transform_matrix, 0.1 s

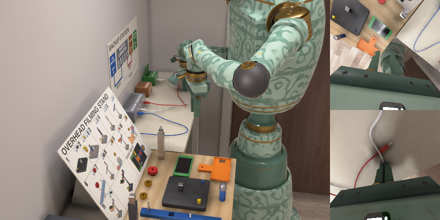R 230 -412 14, 1 0 -100, -67 -74 -1, 2. L 338 177 207, 0 0 -100, 0 -100 0, 28. Base. Camera 656 1329 846, -16 -87 -47, -98 19 -1
right matrix: 0.740 -0.672 0.010 0.230 -0.672 -0.740 -0.002 -0.412 0.008 -0.005 -1.000 0.014; gripper: 0.002
left matrix: 1.000 0.002 0.002 0.338 0.002 -1.000 -0.004 0.177 0.002 0.004 -1.000 0.207; gripper: 0.028
base: 0.000 0.000 0.000

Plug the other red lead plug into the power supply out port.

right matrix: 0.740 -0.672 0.009 0.228 -0.672 -0.740 -0.002 -0.416 0.008 -0.005 -1.000 0.025; gripper: 0.004
